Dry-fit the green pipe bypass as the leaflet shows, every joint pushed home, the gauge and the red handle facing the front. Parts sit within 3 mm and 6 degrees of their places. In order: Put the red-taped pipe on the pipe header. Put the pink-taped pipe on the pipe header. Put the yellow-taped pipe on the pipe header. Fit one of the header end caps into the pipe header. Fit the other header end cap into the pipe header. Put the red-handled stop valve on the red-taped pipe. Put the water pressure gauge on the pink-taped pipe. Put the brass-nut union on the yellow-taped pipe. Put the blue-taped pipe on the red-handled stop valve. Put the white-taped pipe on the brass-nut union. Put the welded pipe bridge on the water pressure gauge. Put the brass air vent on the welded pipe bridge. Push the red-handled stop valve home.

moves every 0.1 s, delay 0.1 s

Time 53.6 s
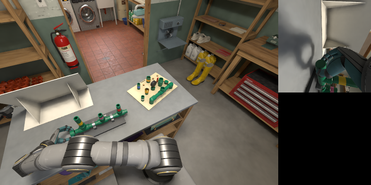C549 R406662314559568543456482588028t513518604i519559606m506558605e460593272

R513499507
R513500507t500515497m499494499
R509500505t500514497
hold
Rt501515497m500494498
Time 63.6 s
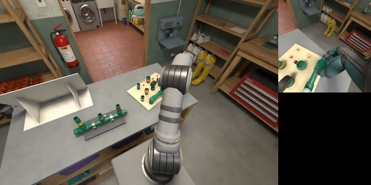C549 R559633406451587508574536557027t513518604i520558605m505558605e529563319

R478456468480513509500
R470463467480512509500
R462475467480512509500
R455489468480512509500
R452504470480512509500
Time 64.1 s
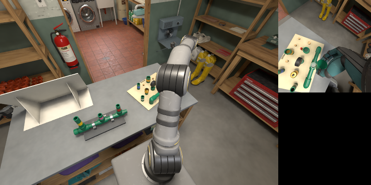C549 R547617392441581495576557531027t513518604i520558605m505558605e524558313

R452517472480512509500
R454527474480512509500
R456534475480512509500
R458538476481512509500
R460541477481512509500
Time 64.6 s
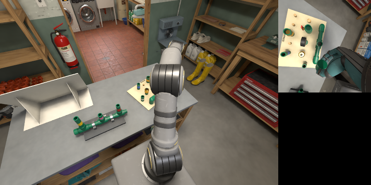C549 R528625381430570486570571500027t513518604i520558605m505558605e520557311

R462543477481513509500
R463544478481513509500
R463544477481513509500
R464544477481512509500
R464543476481512509500
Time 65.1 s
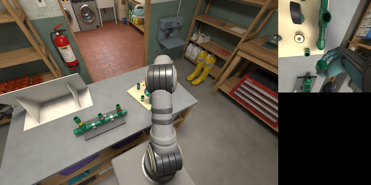C549 R512643371419555483558575468027t513518604i520558605m505558605e516561316

R463542476481512509500
R462540476482513509500
R460536475482512508500
R463528477485511507500
R468518481488508505500
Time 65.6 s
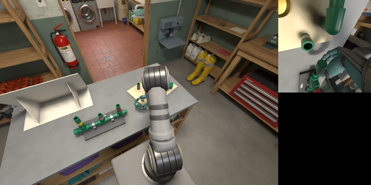C549 R496659361410540485541569440027t513518604i520558605m505558605e514568324

R478510486493505504500
R487504492
R494501497499501501500
hold
Rt503520495m500491497
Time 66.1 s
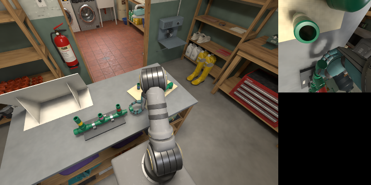C549 R488663356407535487534565432027t513518604i520558605m505558605e512570325

hold
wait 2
R501500500
hold
hold
R499501499499498501500
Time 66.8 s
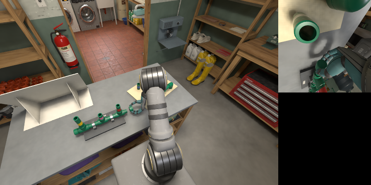C549 R488663356407535487534565432027t514518604i520558605m505558605e512570325

R496501498498496503500
R494501498498494504500
R492501497498494504500t501520494
R491501496
R489501495
